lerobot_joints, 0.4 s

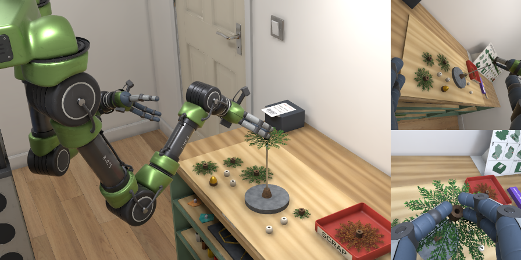R joints -20 14 117 1 -80 97, 650 -104 259, 73 -40 -55, -25 -91 33, 9, tips 0 -13 145, 12 11 145, -12 15 147. L joints 49 -12 113 113 -102 67, 448 289 222, 81 -54 -22, -19 -60 77, 126, tips 0 75 145, 12 -74 147, -12 -74 147. Torso joints 621. Base. Camera -57 -1266 1005, 34 81 -48, 91 -41 -6
{"right_j1.pos": -20.2, "right_j2.pos": 14.2, "right_j3.pos": 116.9, "right_j4.pos": 0.6, "right_j5.pos": -80.3, "right_j6.pos": 96.5, "right_grip.pos": 7, "right_thumb_x.pos": 0.0, "right_thumb_y.pos": -13.3, "right_thumb_z.pos": 145.0, "right_index_x.pos": 11.5, "right_index_y.pos": 11.3, "right_index_z.pos": 145.3, "right_middle_x.pos": -11.5, "right_middle_y.pos": 15.2, "right_middle_z.pos": 146.7, "left_j1.pos": 49.3, "left_j2.pos": -11.9, "left_j3.pos": 113.0, "left_j4.pos": 112.6, "left_j5.pos": -102.2, "left_j6.pos": 67.4, "left_grip.pos": 100, "left_thumb_x.pos": 0.0, "left_thumb_y.pos": 75.2, "left_thumb_z.pos": 145.4, "left_index_x.pos": 11.5, "left_index_y.pos": -74.1, "left_index_z.pos": 146.5, "left_middle_x.pos": -11.5, "left_middle_y.pos": -74.1, "left_middle_z.pos": 146.5, "t1.pos": 621.4, "forward.pos": 0.0, "left.pos": 0.0, "turn_left.pos": 0.0}

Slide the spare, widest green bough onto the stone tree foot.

{"right_j1.pos": -20.3, "right_j2.pos": 11.8, "right_j3.pos": 114.8, "right_j4.pos": 0.0, "right_j5.pos": -75.7, "right_j6.pos": 96.2, "right_grip.pos": 4, "right_thumb_x.pos": 0.0, "right_thumb_y.pos": -10.7, "right_thumb_z.pos": 143.9, "right_index_x.pos": 11.5, "right_index_y.pos": 11.4, "right_index_z.pos": 145.3, "right_middle_x.pos": -11.5, "right_middle_y.pos": 11.1, "right_middle_z.pos": 145.4, "left_j1.pos": 49.3, "left_j2.pos": -11.9, "left_j3.pos": 113.0, "left_j4.pos": 112.6, "left_j5.pos": -102.2, "left_j6.pos": 67.4, "left_grip.pos": 100, "left_thumb_x.pos": 0.0, "left_thumb_y.pos": 75.2, "left_thumb_z.pos": 145.4, "left_index_x.pos": 11.5, "left_index_y.pos": -74.1, "left_index_z.pos": 146.5, "left_middle_x.pos": -11.5, "left_middle_y.pos": -74.1, "left_middle_z.pos": 146.5, "t1.pos": 621.4, "forward.pos": 0.1, "left.pos": 0.0, "turn_left.pos": 0.0}
